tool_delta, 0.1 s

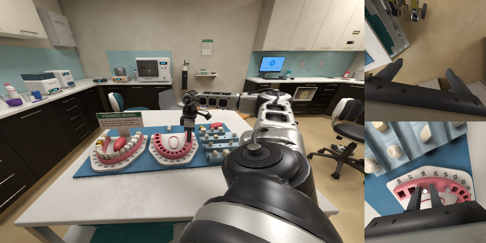R 36 365 512, 0 100 0, -9 0 -100, 22. L -444 39 -166, 0 100 0, -53 0 -85, 110. Base. Head -58 28. Camera 1280, 0 47 88, 100 0 0

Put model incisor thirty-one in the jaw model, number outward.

R500500486 B500500500 E500500
